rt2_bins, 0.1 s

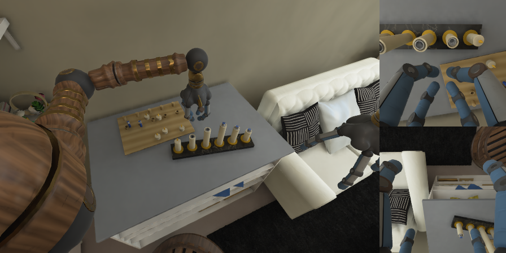R 584 -340 278, 2 -1 -100, 0 100 -1, 195, tips 0 -110 179, 109 0 179, 0 109 179, -109 0 179. L 645 218 205, 0 0 -100, -97 22 -1, 27, tips 0 23 179, 24 0 179, 0 -23 179, -23 0 179. Base. Head 22 50. Camera 108 28 805, 59 24 -77, 37 -93 0

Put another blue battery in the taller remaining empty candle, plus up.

0 128 128 128 128 128 128 0 128 128 128 128 128 128 128 128 128 128 128 128 126 146 123 128 128 128 219 128 128 128 128 128 128 128 128 128 128 128 128 128 128 128 128 128
